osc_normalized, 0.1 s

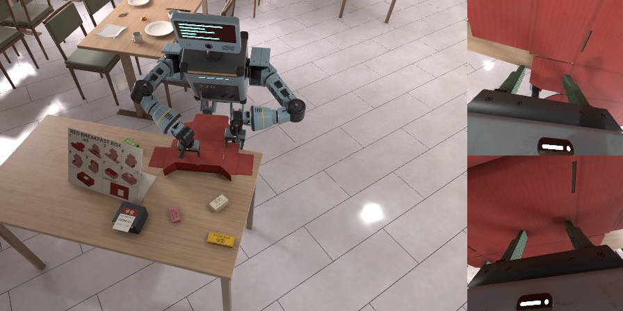R 478 -86 17, -24 -1 -97, 3 -100 1, 78. L 388 144 15, 1 -7 -100, 3 -100 7, 76. Base. Camera 1657 312 1410, -65 -9 -76, -13 99 0

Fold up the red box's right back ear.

[0.000, 0.000, 0.000, 0.000, 0.000, 0.000, -0.45, -0.002, -0.004, 0.000, 0.000, 0.000, 0.000, -0.38, 0.000, 0.000, 0.000]
